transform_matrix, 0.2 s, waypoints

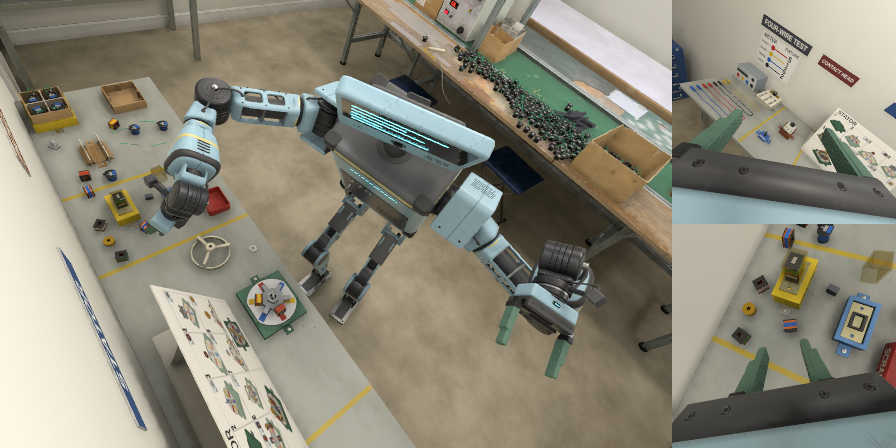R 612 -381 89, 19 -51 -84, -94 -35 0, 44. L 426 478 388, 93 17 -32, 25 -94 22, 110. Base. Camera 878 191 968, -57 -20 -79, -59 77 23
right matrix: 0.292 -0.938 0.186 0.612 -0.790 -0.346 -0.507 -0.381 0.539 0.001 -0.842 0.089; gripper: 0.044
left matrix: 0.268 0.246 0.931 0.426 0.282 -0.944 0.168 0.478 0.921 0.218 -0.323 0.388; gripper: 0.110
base: 0.000 0.000 0.000

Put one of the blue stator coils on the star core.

right matrix: 0.232 -0.961 0.151 0.616 -0.804 -0.276 -0.526 -0.419 0.548 0.001 -0.837 0.080; gripper: 0.048
left matrix: 0.268 0.247 0.931 0.426 0.282 -0.944 0.169 0.478 0.921 0.218 -0.323 0.388
